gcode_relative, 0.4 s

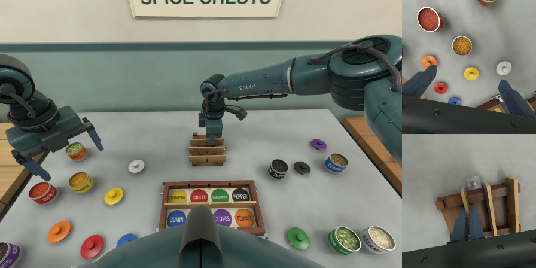R 536 -38 29, 0 0 -100, -100 -2 0, 4. L 367 301 149, 0 0 -100, 70 -71 0, 110. Base. Head 0 46. Camera 110 0 501, 70 0 -72, 0 -100 0

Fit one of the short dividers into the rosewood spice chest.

T1 G91 G1 X-4.6 Y2.3 Z67.2 A0.1 B-0.1 C2.0 S0.0
